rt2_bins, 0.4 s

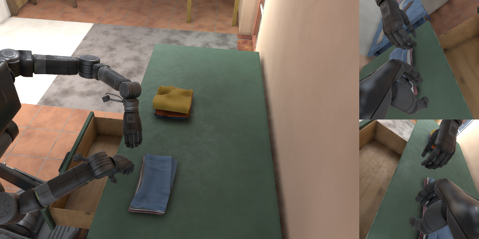R 566 -109 887, 0 0 -100, 21 98 0, 34, tips 15 22 124, 21 72 125, 4 71 125, -12 72 121, -28 73 109. L 567 79 887, 0 0 -100, -21 98 0, 33, tips 15 -23 124, 21 -71 125, 4 -71 125, -13 -72 122, -27 -74 109. Base. Camera 871 -814 1878, -7 73 -68, 99 12 2

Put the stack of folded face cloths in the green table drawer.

0 128 127 128 128 128 128 163 128 128 128 128 128 128 128 128 128 128 128 128 128 128 128 128 127 128 128 128 128 167 128 128 128 128 128 128 128 128 128 128 128 128 128 128 128 160 95 128
